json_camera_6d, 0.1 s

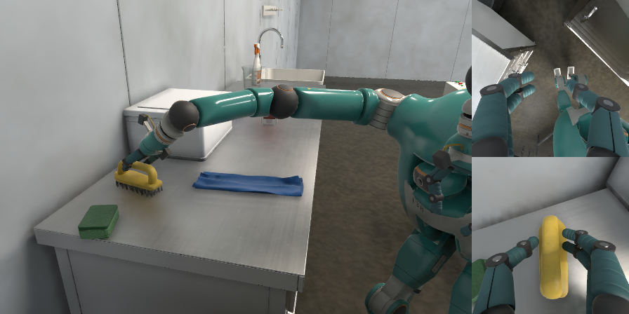R -278 19 945, -66 49 56, 50 -27 82, 36, tips 0 -27 145, 12 26 146, -12 26 146. L 376 101 596, -1 92 38, -35 -36 86, 50, tips 0 34 145, 12 -33 147, -12 -32 146. Camera 462, 0 -92 -39
{"right": {"position": [-0.278, 0.019, 0.945], "rotation": [-0.561, -0.825, 0.065, 0.497, -0.273, 0.824], "gripper": 0.036, "thumb": [0.000, -0.027, 0.145], "index": [0.012, 0.026, 0.146], "middle": [-0.012, 0.026, 0.146]}, "left": {"position": [0.376, 0.101, 0.596], "rotation": [-0.938, 0.123, -0.325, -0.347, -0.363, 0.865], "gripper": 0.050, "thumb": [0.000, 0.034, 0.145], "index": [0.012, -0.033, 0.147], "middle": [-0.012, -0.032, 0.146]}}

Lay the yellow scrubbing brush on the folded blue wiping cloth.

{"right": {"position": [-0.277, 0.019, 0.945], "rotation": [-0.561, -0.825, 0.065, 0.497, -0.273, 0.823], "gripper": 0.020, "thumb": [0.000, -0.020, 0.145], "index": [0.012, 0.020, 0.146], "middle": [-0.012, 0.020, 0.146]}, "left": {"position": [0.376, 0.101, 0.596], "rotation": [-0.938, 0.123, -0.325, -0.347, -0.363, 0.865], "gripper": 0.050, "thumb": [0.000, 0.034, 0.145], "index": [0.012, -0.033, 0.147], "middle": [-0.012, -0.032, 0.146]}}
